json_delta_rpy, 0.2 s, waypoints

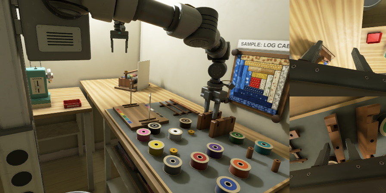R 647 -279 884, 0 0 -100, -7 -100 0, 40. L 450 320 1125, 0 0 -100, -92 39 0, 76. Base. Camera -32 -771 1206, 51 80 -31, 85 -52 4

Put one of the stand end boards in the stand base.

{"right": {"position": {"x": 0.2, "y": 0.1, "z": -0.2}, "rotation": {"roll": 0.0, "pitch": -0.1, "yaw": 0.0}, "grip": 0.00}, "left": {"position": {"x": 0.0, "y": 0.1, "z": -0.1}}}
